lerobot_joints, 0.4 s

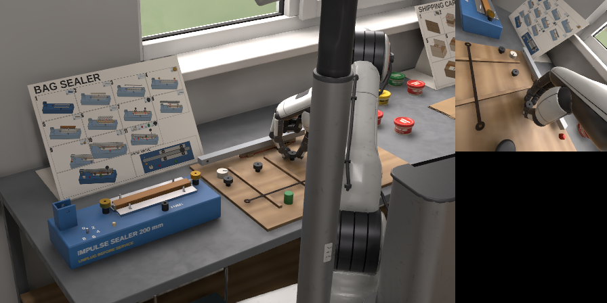R joints 34 38 80 20 76 -125, 652 -237 36, 0 0 -100, 64 77 0, 15, tips 21 48 176, 34 83 178, 9 84 178, -14 57 92, -30 56 83. Torso joints 388. Base. Camera -729 631 887, 80 -39 -47, -43 -90 1
{"j1.pos": 34.1, "j2.pos": 37.8, "j3.pos": 80.0, "j4.pos": 20.0, "j5.pos": 76.3, "j6.pos": -124.7, "grip.pos": 11, "thumb_x.pos": 21.5, "thumb_y.pos": 47.6, "thumb_z.pos": 176.2, "index_x.pos": 33.5, "index_y.pos": 83.4, "index_z.pos": 178.2, "middle_x.pos": 8.8, "middle_y.pos": 84.4, "middle_z.pos": 177.9, "ring_x.pos": -14.0, "ring_y.pos": 57.4, "ring_z.pos": 91.7, "little_x.pos": -30.1, "little_y.pos": 55.8, "little_z.pos": 82.5, "t1.pos": 388.4, "forward.pos": 0.0, "left.pos": 0.0, "turn_left.pos": 0.0}

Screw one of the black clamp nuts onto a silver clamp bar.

{"j1.pos": 34.1, "j2.pos": 36.4, "j3.pos": 79.1, "j4.pos": 18.6, "j5.pos": 78.4, "j6.pos": -123.8, "grip.pos": 0, "thumb_x.pos": 23.2, "thumb_y.pos": 61.0, "thumb_z.pos": 171.7, "index_x.pos": 32.5, "index_y.pos": 75.4, "index_z.pos": 175.2, "middle_x.pos": 8.8, "middle_y.pos": 77.4, "middle_z.pos": 174.9, "ring_x.pos": -13.9, "ring_y.pos": 57.2, "ring_z.pos": 85.2, "little_x.pos": -28.9, "little_y.pos": 57.5, "little_z.pos": 77.2, "t1.pos": 388.5, "forward.pos": 0.1, "left.pos": 0.0, "turn_left.pos": 0.0}
